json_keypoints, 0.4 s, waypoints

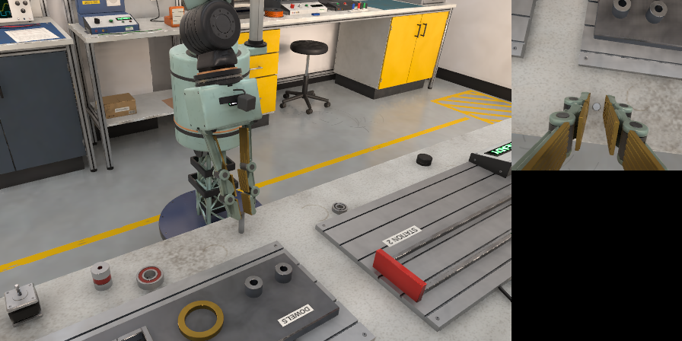R 765 -329 917, 35 0 -94, 0 -100 0, 22. Camera 1328 -677 1389, -71 48 -51, 54 84 3
{"arm": {"points": [723.6, -329.4, 1029.7, 765.4, -308.5, 917.2, 765.4, -350.2, 917.2]}}

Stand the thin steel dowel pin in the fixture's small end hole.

{"arm": {"points": [723.9, -329.1, 1015.2, 765.9, -308.3, 902.8, 765.8, -350.1, 902.7]}}
